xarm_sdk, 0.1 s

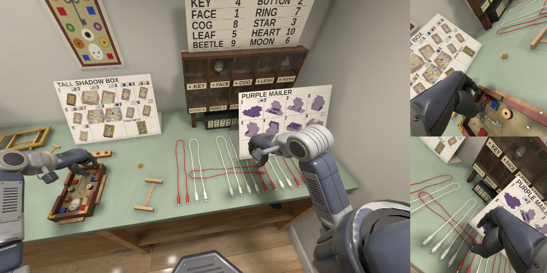R 409 -246 144, 0 0 -100, 99 14 0, 24, tips 15 19 124, 15 74 125, 7 43 74, -10 40 66, -21 39 59. L 523 387 54, 6 -4 -100, -81 58 -7, 8, tips 15 -30 124, 15 -63 125, 7 -45 69, -10 -41 62, -22 -40 57. Base. Camera 111 -13 619, 67 -11 -74, -17 -99 0
right.set_servo_cartesian([409.5, -246.4, 144.1, 179.9, 0.2, 98.2])
right.set_gripper_position(213)
right.move_thumb(15.3, 19.4, 124.4)
right.move_index(15.1, 73.8, 125.2)
right.move_middle(6.6, 43.1, 73.7)
right.move_ring(-9.6, 40.0, 66.0)
right.move_little(-21.3, 38.8, 59.2)
left.set_servo_cartesian([523.5, 387.0, 53.6, -176.0, -0.2, -125.9])
left.set_gripper_position(73)
left.move_thumb(14.7, -30.4, 124.1)
left.move_index(15.2, -62.7, 125.1)
left.move_middle(6.9, -44.6, 69.4)
left.move_ring(-9.8, -41.4, 62.0)
left.move_little(-21.8, -40.0, 56.5)
base.move(0.0, 0.0, 0.0)

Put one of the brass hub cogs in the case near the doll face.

right.set_servo_cartesian([409.3, -246.5, 144.1, 179.9, 0.2, 98.2])
right.set_gripper_position(214)
right.move_thumb(15.2, 19.7, 124.3)
right.move_index(15.1, 73.1, 125.3)
right.move_middle(6.6, 43.1, 73.9)
right.move_ring(-9.6, 40.0, 66.2)
right.move_little(-21.1, 38.9, 59.3)
left.set_servo_cartesian([524.7, 373.2, 73.9, -176.2, -0.3, -124.4])
left.set_gripper_position(79)
left.move_thumb(14.9, -30.3, 124.2)
left.move_index(15.2, -63.6, 125.6)
left.move_middle(6.3, -44.9, 71.1)
left.move_ring(-9.8, -41.4, 63.8)
left.move_little(-21.6, -39.1, 58.0)
